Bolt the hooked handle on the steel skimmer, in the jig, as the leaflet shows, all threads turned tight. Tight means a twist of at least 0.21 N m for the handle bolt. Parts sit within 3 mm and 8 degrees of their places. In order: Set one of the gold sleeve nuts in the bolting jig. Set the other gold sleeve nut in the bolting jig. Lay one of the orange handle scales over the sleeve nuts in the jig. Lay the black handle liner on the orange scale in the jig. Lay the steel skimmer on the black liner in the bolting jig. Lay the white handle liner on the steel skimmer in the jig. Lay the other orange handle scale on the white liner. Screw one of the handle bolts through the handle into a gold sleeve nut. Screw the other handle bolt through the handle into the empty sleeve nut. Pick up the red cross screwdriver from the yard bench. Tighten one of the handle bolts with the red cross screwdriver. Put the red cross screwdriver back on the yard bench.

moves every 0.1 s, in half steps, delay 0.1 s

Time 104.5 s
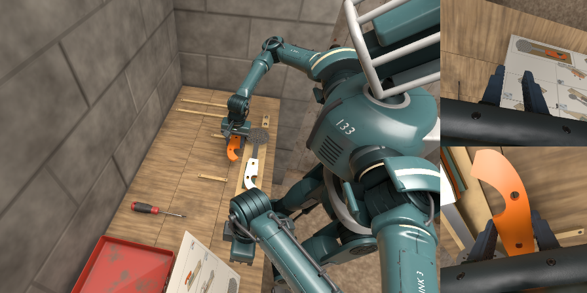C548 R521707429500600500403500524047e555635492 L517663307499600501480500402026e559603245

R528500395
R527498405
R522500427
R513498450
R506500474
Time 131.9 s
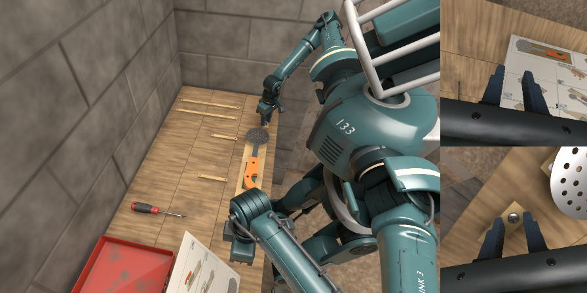C548 R559716477501600500427501432028e609613505 L517663307499600501480500402026e559603245

hold
hold
R500500500498500500481
hold
hold
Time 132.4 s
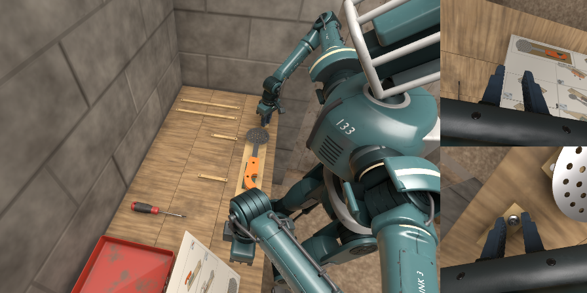C548 R559716477500600500427500432016e609613505 L517663307499600501480500402026e559603245

hold
hold
hold
R500478500
R498452499500498500500
R490430486502484500500
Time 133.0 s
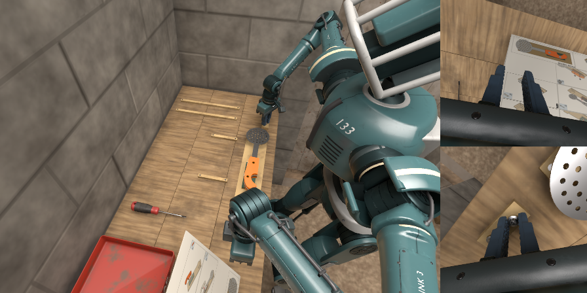C548 R559712477500600499427500432015e612611505 L517663307499600501480500402026e559603245

R481424465500466500500
R467444440500444500500
R456474418500428500500
R450494405500422500500
R451500401500420500500
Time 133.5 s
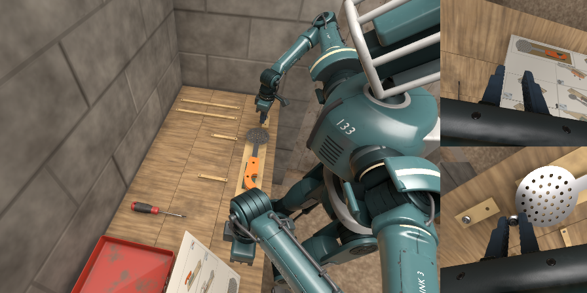C548 R550700461501600500469500405015e602616506 L517663307499600501480500402026e559603245

R455502400498420500500
R457502399499420502500e378554482
R462502400499422502500e376542470
R464502400498422500500e377542458
R467502397498420500500e380540446
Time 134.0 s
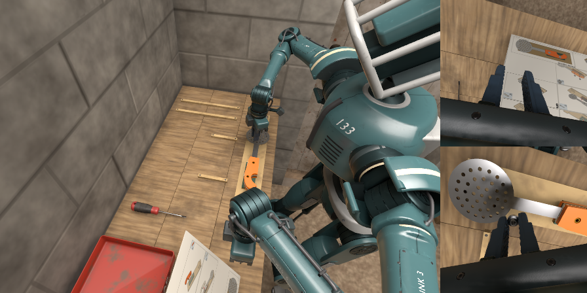C548 R539701434500600500539500408015e570629501 L517663307499600501480500402026e559603245

R473502395498420500500e383534433
R475500395500420502500
R479502394500422502500
R481502396498422500500
R483502405498422500500
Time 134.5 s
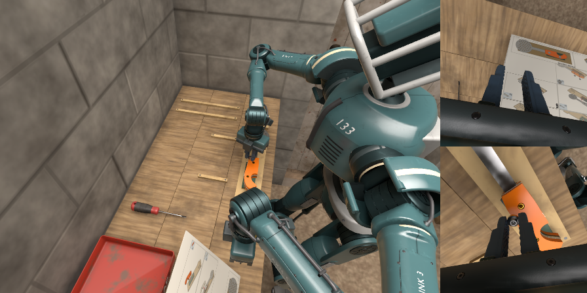C548 R533701407500600500590500457015e542636481 L517663307499600501480500402026e559603245

R489500427498436500500
R492500450498454500500e459482448
R496500474498476500500e473470472
Re489484488
R500500500500500500500
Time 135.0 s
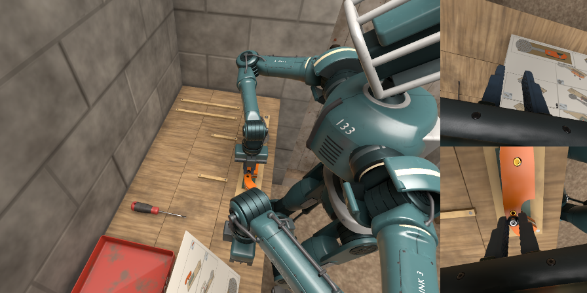C548 R531701395500600500600500491015e532633469 L517663307499600501480500402026e559603245

hold
R500500500
R500504498
R500508498
R498512499
R498514499e497498495
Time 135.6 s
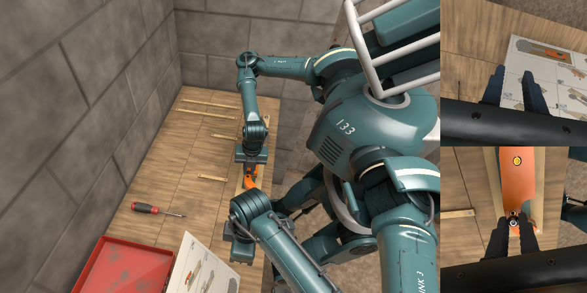C548 R530702395500600500600500491015e532634469 L517663307499600501480500402026e559603245

R500514500
R500512500
R500510500
R500508500
R500508500
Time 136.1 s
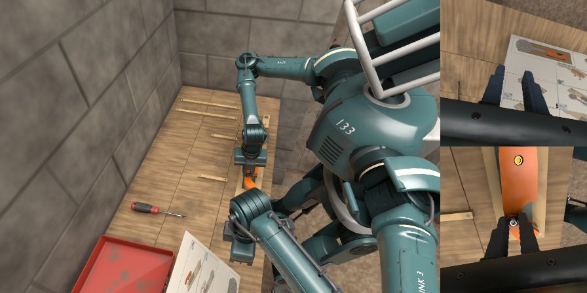C548 R530705395500600500600500491015e532634468 L517663307499600501480500402026e559603245

R500506500
R500504500
hold
hold
R500502500502546500504
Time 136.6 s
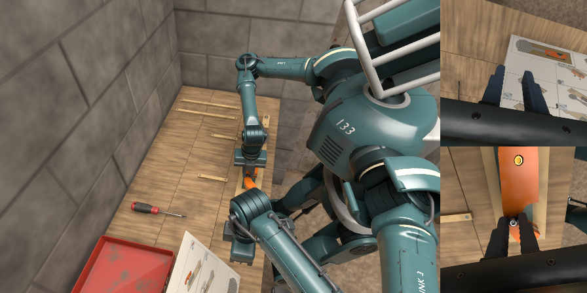C548 R530706395500600500600500491015e532635468 L517663307499600501480500402026e559603245

R502502500502592500500
R502502500501616498500
R502502500500618498500
R502502500500618498500
R502502500500616500500
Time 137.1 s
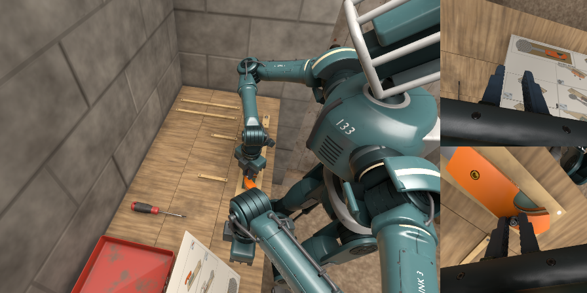C548 R530706395500600500552500414015e535641469 L517663307499600501480500402026e559603245

R501502498500618498500
R501502498500618498500
R501502498500616498500
R501502498500618500500
R501502496500618500500
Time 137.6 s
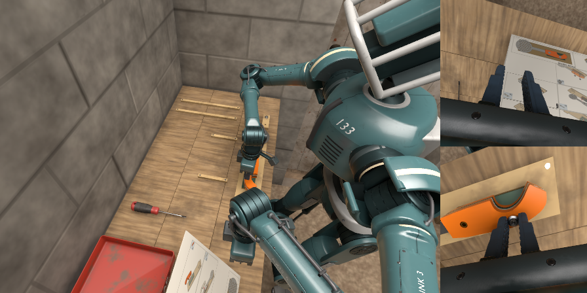C548 R530706395500600501452501412015e538649469 L517663307499600501480500402026e559603245

R501502496500618500500
R499502496498616499500
R499502496498618500500
R499502496500618500500
R499502496500618500500
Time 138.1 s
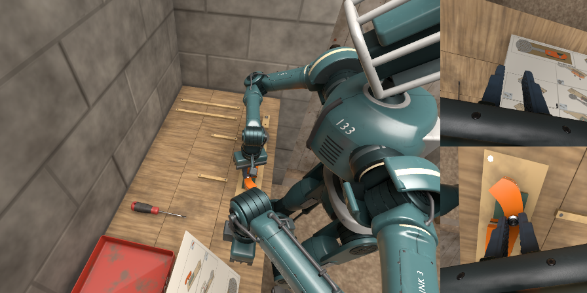C548 R530706395500600501400500498015e543657469 L517663307499600501480500402026e559603245

R497502497500618500500
R497502497500616500500
R497502497498616500500
R498502499498616500500e514516497
R500502498500618500500e506508499
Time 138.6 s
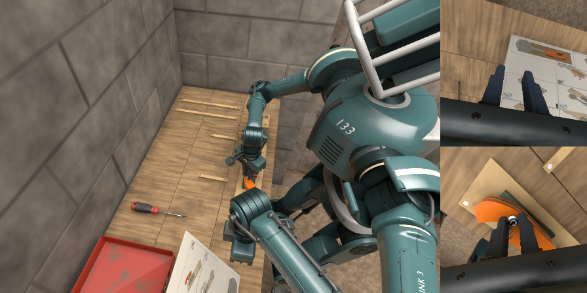C548 R530707395500600501448500585015e548664467 L517663307499600501480500402026e559603245

R500502498500618500500e502502500
R500502498500618500500e502500500
R500502498498618500500e504504499
R500502498498618500500e502502501
R498500499500618500500e497496503
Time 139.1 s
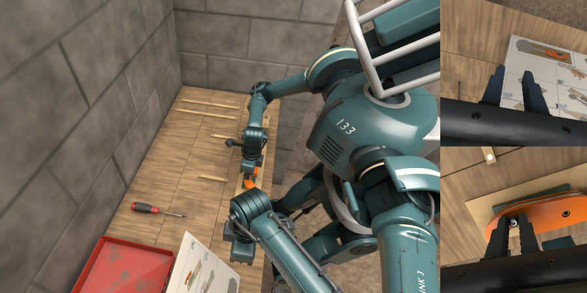C548 R531707395500600501549499587015e548665467 L517663307499600501480500402026e559603245

R498500499500618498500e500500500
R498500499500610500500
R498500499500572500500
hold
hold
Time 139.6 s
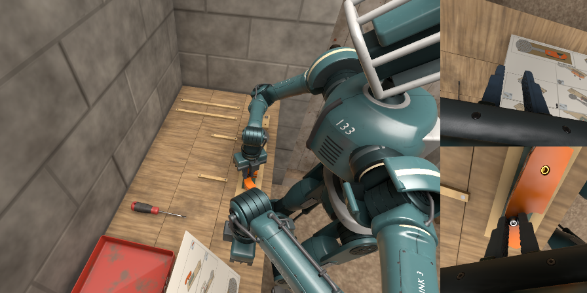C548 R531707395501600501595499532015e550667466 L517663307499600501480500402026e559603245

hold
R498500499499452502510
R498500499499406502507
R500502500498382500500
R502502501498382500500
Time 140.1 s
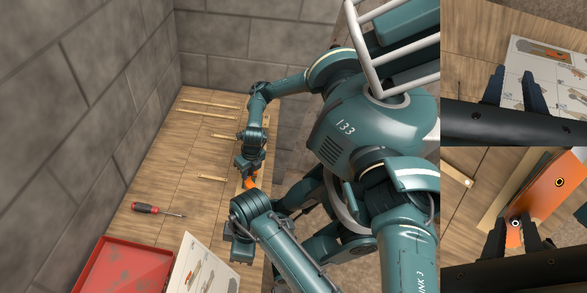C548 R530707395500600500566500575022e547662467 L517663307499600501480500402026e559603245

R500500502498382500500
R500500500500382500500
R500500500500382502500
R502500500498382500500e479462505
R500500500498380500500
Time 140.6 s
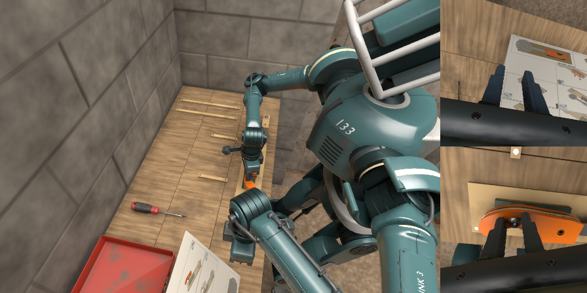C548 R530707395500600500467500594022e541654469 L517663307499600501480500402026e559603245

R500500500498382500500
R500500500498382500500
R500500500500382500500
R500500500500382500500
R500500500498382500500
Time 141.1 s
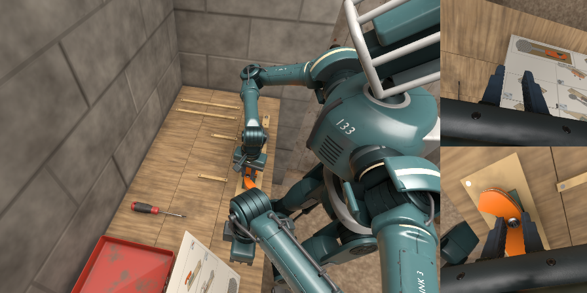C548 R530707395500600501402500517022e537646469 L517663307499600501480500402026e559603245

R500500500498382500500
R500500500498382500500
R502500500498382500500
R502502500498382500500e485466495
R500500500498382500500
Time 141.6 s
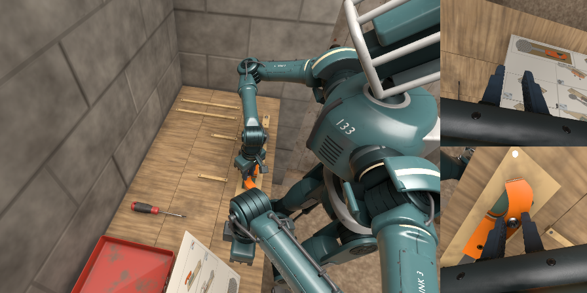C548 R530707395500600500436500423022e533638469 L517663307499600501480500402026e559603245

R498500500500382500500
R500500500500382500500
R500500500498382500500
R500500500498382500500
R500500500498398500488
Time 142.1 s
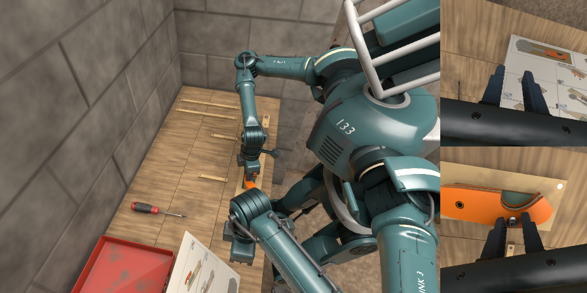C548 R530707395500600500535500406022e530631467 L517663307499600501480500402026e559603245

R500500500500478500500
R500500500502566500500
R502500500502614500500
R502500500500622500500
R502500500500624500494e512526507
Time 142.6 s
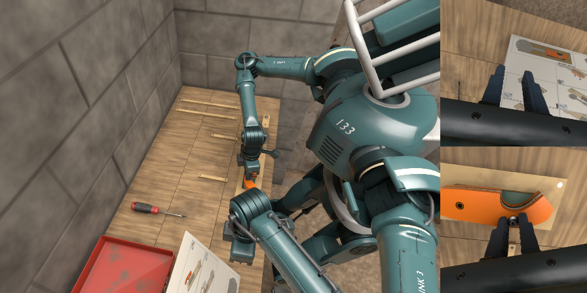C548 R530707395500600500491500400016e532635468 L517663307499600501480500402026e559603245

R502500500502624500500
R502500500501626498500
R501500498500626498500
R501500498500624500500
R501500498500624500500
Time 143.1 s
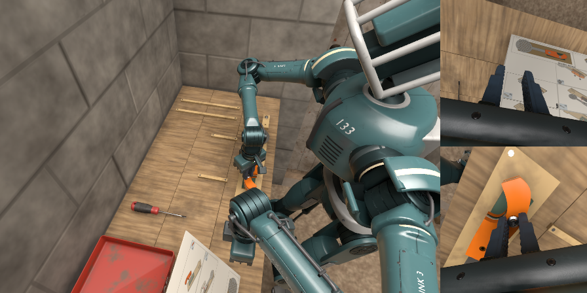C548 R530707395500600501407500464016e535642469 L517663307499600501480500402026e559603245

R501500498500624498500
R500500500500626498500e515526503
R500502500501626498500
R500502498501624498500
R501500498502624500500
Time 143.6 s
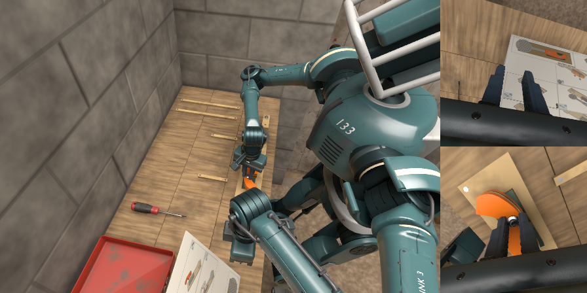C548 R530707395500600501426500568016e539650469 L517663307499600501480500402026e559603245

R501500498500624500500
R500500498500626500500
R500500498500624500500
R500500498500624500500
R500500498500626500500
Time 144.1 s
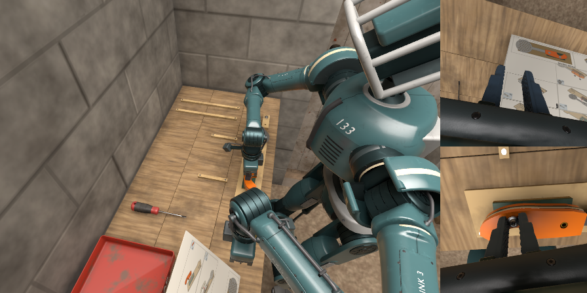C548 R531707395500600501527499596016e544659468 L517663307499600501480500402026e559603245

R500500498500626500500
R500500498500624500500e522532491
R500500498500624500500
R498500499500616500500
R500500498500576500500
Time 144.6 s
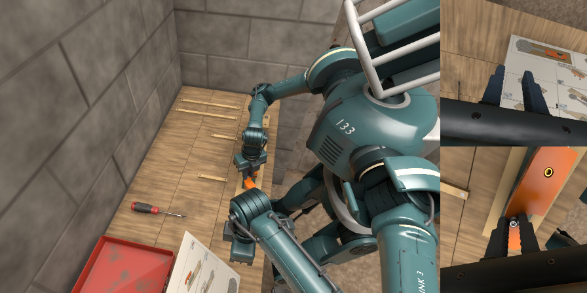C548 R531707395500600501598500520016e551668465 L517663307499600501480500402026e559603245

hold
hold
hold
R500500500498452500510
R500500500498402500507
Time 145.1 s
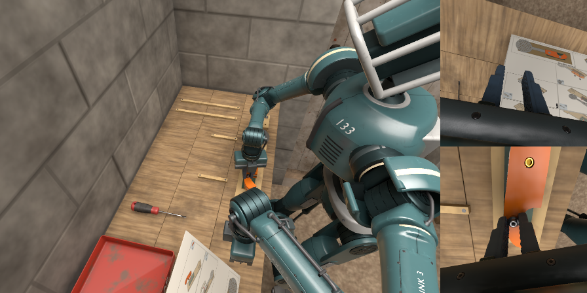C548 R531707395500600500598500518020e551668465 L517663307499600501480500402026e559603245

R500500500500378500500
R500500500500376500500
R500500500500376500500
R500500502498376500500
R500500502498378500500
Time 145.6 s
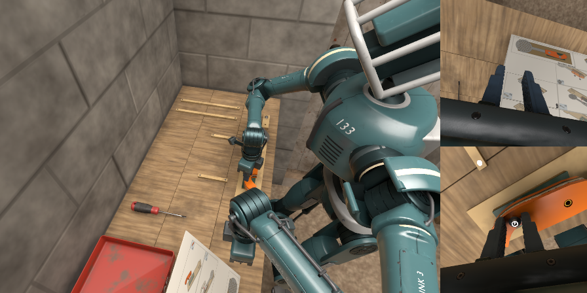C548 R530707395500600500528500596023e544659468 L517663307499600501480500402026e559603245

R500500500500378500500
R500500500500376500500
R500500500498376500500e478462503
R500500500498376500500
R500500500498376500500
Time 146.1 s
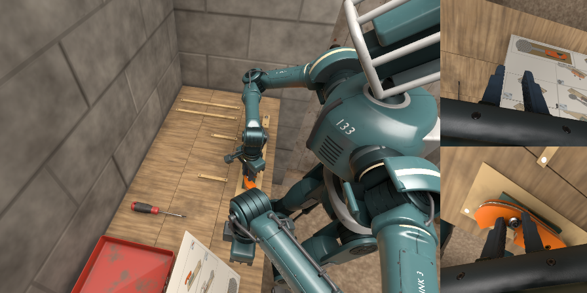C548 R530707395500600500427500569023e539650470 L517663307499600501480500402026e559603245

R500500500500376500500
R500500500498376500500
R500500500498376500500
R500500500498378500500
R500500500498376500500
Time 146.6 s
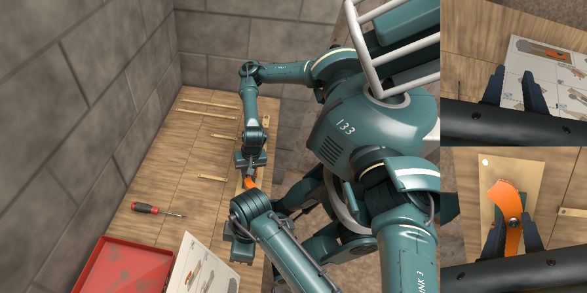C548 R530707395500600500406500467023e535642469 L517663307499600501480500402026e559603245

R500500500500376500500e482464494
R500500500500376500500
R500500500498376500500
R500500500498376500500
R500500500499376502500
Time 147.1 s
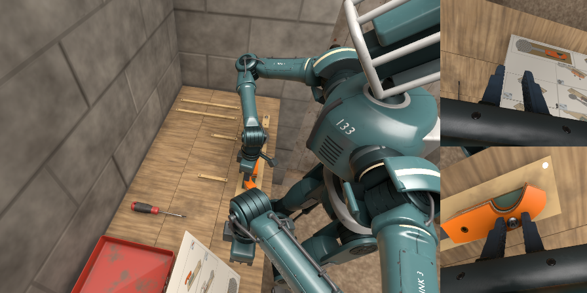C548 R530707395500600500487500401023e531634468 L517663307499600501480500402026e559603245

R500500500498376500500
R500500500498392500488
R500500500500474500500
R500500500502562500500
R500500500502612500500
